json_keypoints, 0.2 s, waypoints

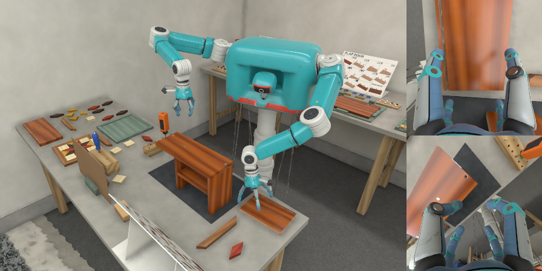R 369 -293 342, -1 0 -100, -96 29 1, 60, tips 0 -36 123, 37 0 123, 0 37 123, -37 0 123. L 457 123 49, 6 21 -98, 84 52 16, 126, tips 0 73 124, 73 0 123, 0 -72 123, -73 0 123. Base. Camera 1391 413 967, -73 -43 -52, -50 87 -2
{"right": {"points": [370.1, -292.1, 461.6, 407.4, -304.2, 341.3, 330.9, -280.8, 341.9], "thumb": [0.0, -36.5, 123.2], "index": [37.1, 0.0, 122.9], "middle": [0.0, 36.9, 123.1], "ring": [-36.6, 0.0, 123.0]}, "left": {"points": [449.6, 97.7, 166.0, 517.6, 161.6, 61.0, 395.5, 85.0, 37.0], "thumb": [0.0, 73.1, 123.5], "index": [72.7, 0.0, 123.4], "middle": [0.0, -72.5, 123.1], "ring": [-72.8, 0.0, 122.9]}, "base": [0.0, 0.0, 0.000]}

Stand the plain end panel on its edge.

{"right": {"points": [370.2, -292.3, 461.4, 407.7, -304.4, 341.2, 330.8, -280.9, 341.7], "thumb": [0.0, -37.0, 122.8], "index": [37.3, 0.0, 122.8], "middle": [0.0, 36.8, 123.1], "ring": [-36.8, 0.0, 123.0]}, "left": {"points": [451.5, 102.3, 146.3, 518.9, 165.1, 40.3, 396.8, 88.2, 17.7], "thumb": [0.0, 73.0, 123.6], "index": [72.6, 0.0, 123.4], "middle": [0.0, -72.4, 123.2], "ring": [-72.7, 0.0, 122.9]}, "base": [0.1, 0.0, 0.000]}
